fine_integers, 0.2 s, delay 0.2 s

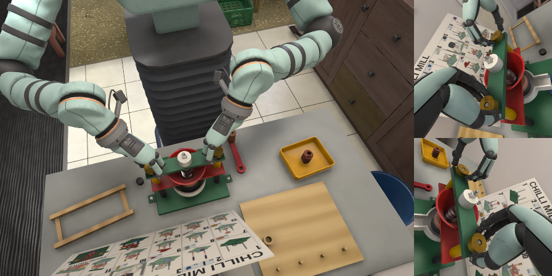R 467 -157 195, 0 0 -100, 71 70 0, 28, tips 7 19 104, 19 59 105, 3 59 105. L 466 -1 195, 0 0 -100, -63 78 0, 28, tips 18 -19 104, 17 -59 105, 3 -59 105. Base. Camera 754 -84 734, -51 11 -85, 25 97 -3
46713,-15728,19454,12143,28959,29,2756,664,1863,10356,1897,5908,10519,269,5851,10521,46620,-100,19493,10508,-29578,55,2802,1756,-1855,10450,1716,-5903,10518,342,-5931,10530,0,0,0

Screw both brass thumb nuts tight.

46600,-15905,21081,12131,28973,0,3633,1183,1464,10405,1794,6363,10514,369,6351,10521,46654,-180,21229,10502,-29575,50,3781,1356,-1355,10450,1715,-6378,10515,330,-6357,10532,7,19,5
